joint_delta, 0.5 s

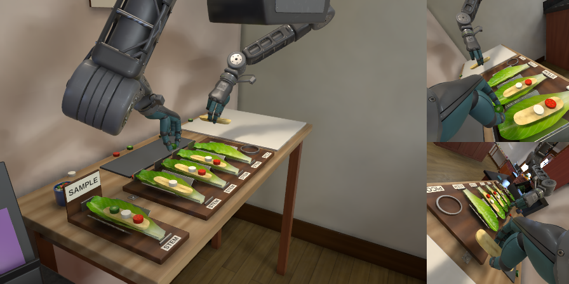R joints 21 70 -69 115 88 -33 -87, 311 -210 100, 26 7 -96, -25 97 0, 27, tips 15 26 125, 23 67 126, 7 68 126, -10 42 59. L joints -6 40 -41 118 55 -60 -39, 247 80 95, -16 -2 -99, -14 99 0, 8, tips 15 -31 124, 15 -64 125, 7 -44 67, -10 -42 59. Torso joints 583. Base. Camera -430 745 479, 57 -73 -37, -78 -62 2

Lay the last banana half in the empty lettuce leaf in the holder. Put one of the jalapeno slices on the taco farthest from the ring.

R371445493629038521918485t500506499i500497499m500497499r500500500 L393649592513708522396492t501495499i501505499m500500500r500500501 T499 B500500500
